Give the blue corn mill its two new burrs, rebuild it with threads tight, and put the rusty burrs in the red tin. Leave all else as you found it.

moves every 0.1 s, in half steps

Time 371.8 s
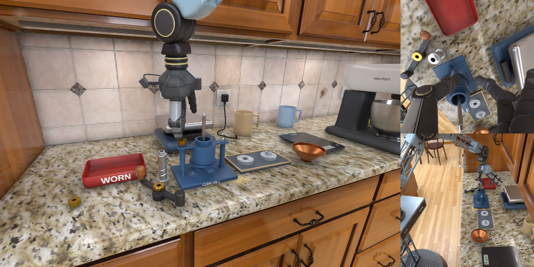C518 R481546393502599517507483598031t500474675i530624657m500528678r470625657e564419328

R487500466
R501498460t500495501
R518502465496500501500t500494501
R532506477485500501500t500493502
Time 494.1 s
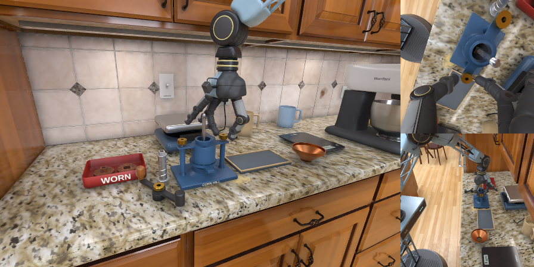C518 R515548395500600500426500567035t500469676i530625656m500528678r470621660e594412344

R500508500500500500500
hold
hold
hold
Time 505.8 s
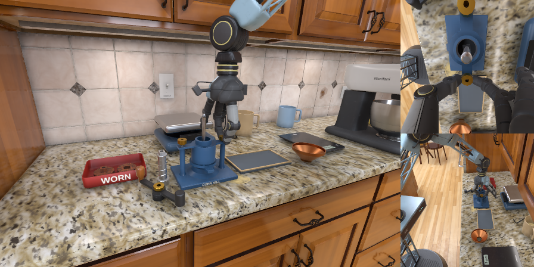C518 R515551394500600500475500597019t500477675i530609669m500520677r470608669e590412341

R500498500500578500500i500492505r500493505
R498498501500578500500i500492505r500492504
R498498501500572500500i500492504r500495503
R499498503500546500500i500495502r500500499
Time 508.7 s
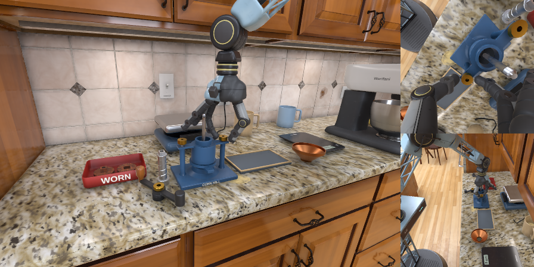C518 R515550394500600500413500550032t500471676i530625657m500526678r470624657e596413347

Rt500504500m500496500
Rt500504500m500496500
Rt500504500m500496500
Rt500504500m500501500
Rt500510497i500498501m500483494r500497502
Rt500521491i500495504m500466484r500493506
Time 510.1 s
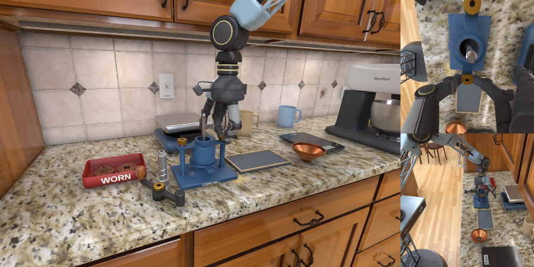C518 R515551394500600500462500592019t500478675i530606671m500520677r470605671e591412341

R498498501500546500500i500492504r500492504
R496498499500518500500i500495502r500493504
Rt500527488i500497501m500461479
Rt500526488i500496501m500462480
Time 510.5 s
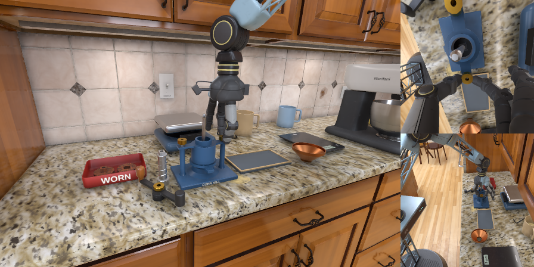C518 R516551394501600500482500598018t500478675i530598675m500519677r470596676e589411340

R494500500501504502500
R494500500501520502500
R494498500500538500500
R494498500500548500500
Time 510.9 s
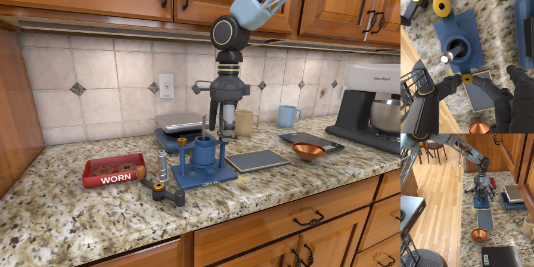C518 R516551394501600500500500600019t500478675i530594676m500519677r470595676e588411338

R494500502500546500500
R492498503501530502500
hold
hold
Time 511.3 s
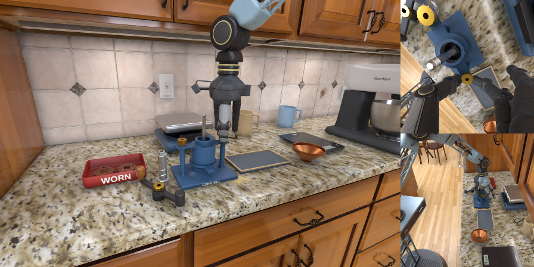C518 R515551394500600500517500598019t500477675i530594676m500520677r470595676e587411337

hold
R494500502500500500500t500514495m500479492
R494500502500496500500t500501500m500499500
R494500502500488500500t500499500m500501500
R494500502500478500500
R498500501500464500500t500500499
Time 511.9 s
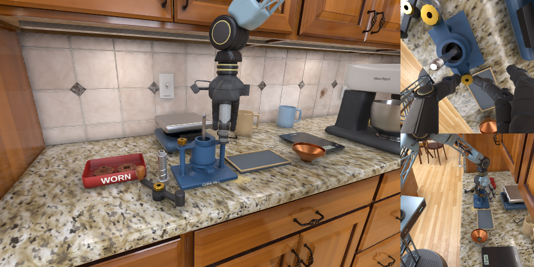C518 R515551394501600500509500600024t500475676i530594676m500522678r470595676e587411337

R501500502500450500500t500500499i500502499m500501500r500502499
R500500500500434500500t500496500i500504498m500504500r500504498
R500500500500422500500t500496500m500505500e526506527
R502500499500416500500m500503500
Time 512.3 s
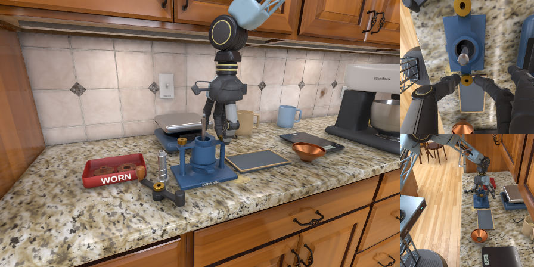C518 R514551394501600501464500593030t500472676i530597674m500525678r470598675e590412341

R503500501500416500500t500499500i500511494m500502500r500512494
R500500500500418500500i500518490r500516490
R499500498498424501500r500516490
R502500499498452501500i500515490m500501500r500511492
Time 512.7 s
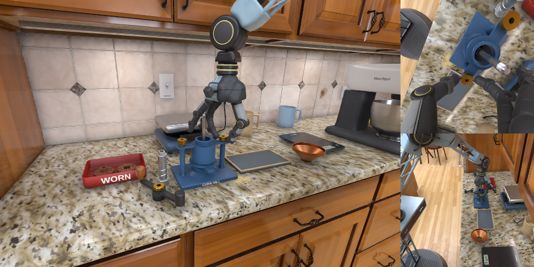C518 R515551394500600500418500557033t500471676i530613666m500527678r470612667e595413346

R503500501500482500500i500511492r500511491
Ri500508493
Rt500499500i500504496r500505496
Rt500501500i500501499m500499500r500506495
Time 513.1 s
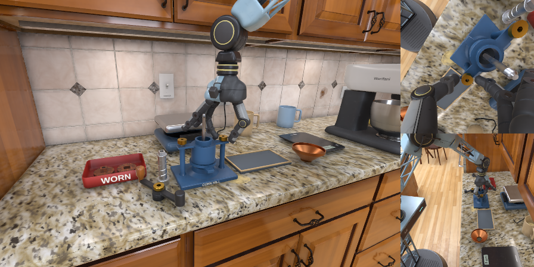C518 R515551394500600500413500550033t500471676i530621660m500527678r470620662e596413347

Rt500504500m500496500
hold
Rt500504500m500496500
Rt500504500m500496500
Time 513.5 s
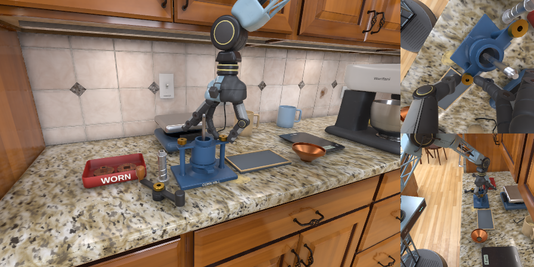C518 R515551394500600500413500550025t500475676i530623659m500523678r470624658e596413347

Rt500504500m500496500
Rt500499500m500500501
Rt500511496i500500499m500483493r500499501
Rt500522490i500497503m500465483r500496504
Rt500531485i500493505m500454473r500492507
R500498500500504500500i500493506m500456474r500491507
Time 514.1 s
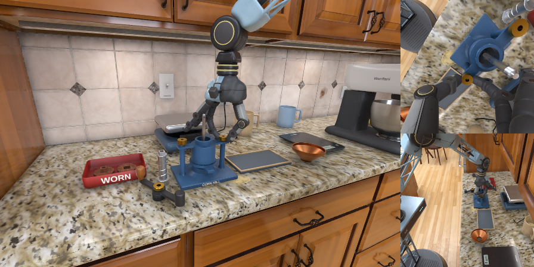C518 R515551395500600500414500550020t500477675i530618663m500520677r470620661e596414347

R499498498500526500500i500492506m500456474r500492506
R499498498500548500500t500530486i500492505r500492506
R499498498500560500500i500492505r500492505
R500498500500560500500i500494504r500493505
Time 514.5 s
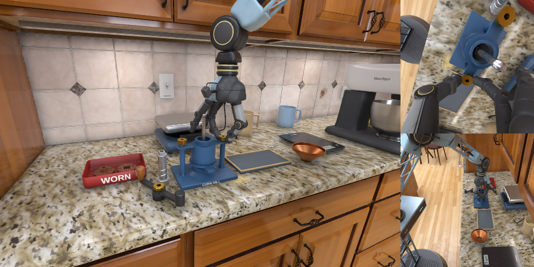C518 R515551394500600500431500573019t500478675i530608670m500520677r470610669e594413344

R501498502500538500500i500492504r500496502
Rr500496502
R500498500500504500500i500496502r500499501
Ri500495502r500496502
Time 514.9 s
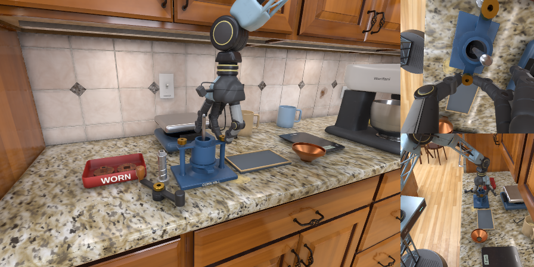C518 R515551394500600500444500583019t500478675i530600674m500520677r470605672e592412343

Ri500495502
Rt500523490i500497501m500465483r500500499
Rt500508498i500502499m500487496r500506497
Rt500499500i500504498m500500501r500506497
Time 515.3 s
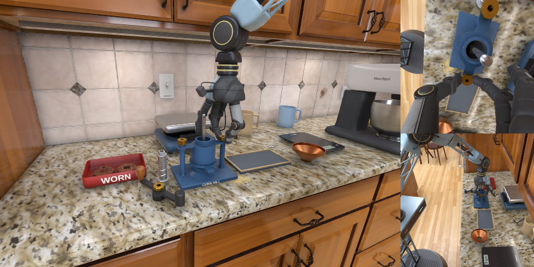C518 R515551394500600500444500583020t500477675i530597675m500520677r470600675e592412343

Rm500501500r500506496
Rt500500499r500503498
Rt500500499i500501500m500500499
Rt500498499m500502499
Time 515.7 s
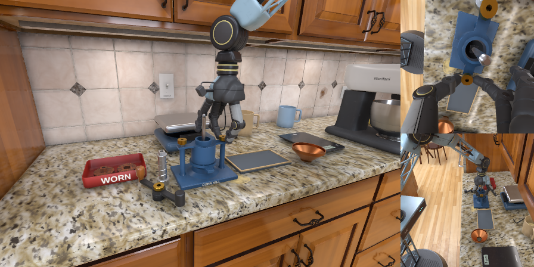C518 R515551394500600500445500583025t500475675i530600674m500523678r470605672e592412343

Rt500494500i500508496m500506500r500507495
Rt500492501i500515491m500507500r500511492
Rt500494501i500516489r500511492
Rt500498501i500514490r500512491
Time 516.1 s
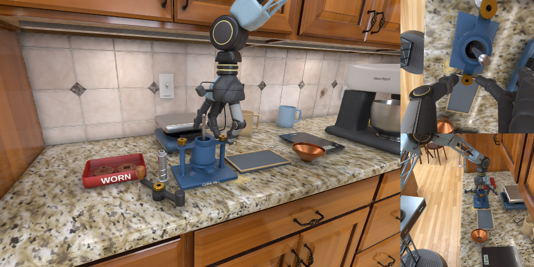C518 R515551394500600500445500583038t500468675i530615665m500529677r470616664e592412343

Ri500511492r500509492
Ri500507494r500507494
R500496500i500503497
R500492500i500502498m500500501
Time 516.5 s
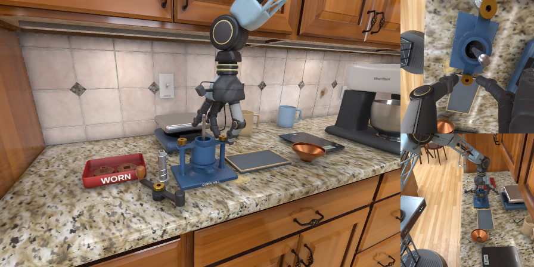C518 R515550394500600500445500583038t500469676i530620661m500530677r470624657e592412343

R500484500i500503497
R502476499i500503497
R502468499i500505496
R500468500
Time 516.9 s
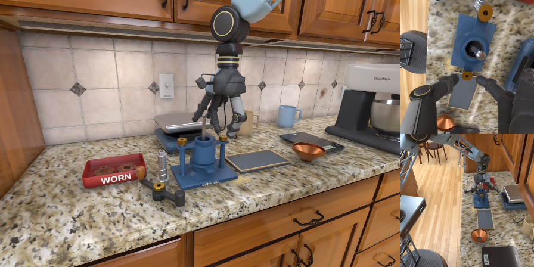C518 R515545394500600501445500583038t500469676i530621661m500530678r470625657e594410341

R500478500i500505496
R500492500i500504496
Ri500502498
hold
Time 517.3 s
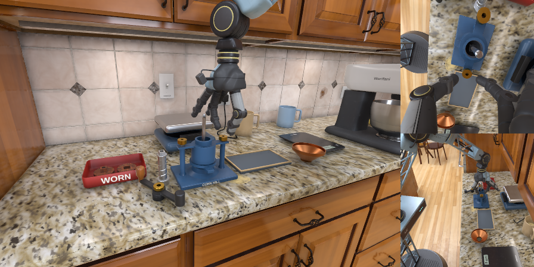C518 R515543394500600500445500583038t500469676i530625657m500530678r470625657e594410340

R500498500t500501500m500498500
R499482498500496500500t500503499i500499501m500494498r500499501
R497464499500492500500t500501500i500499500m500498500r500500499
R490444495500488500500i500500499r500500499
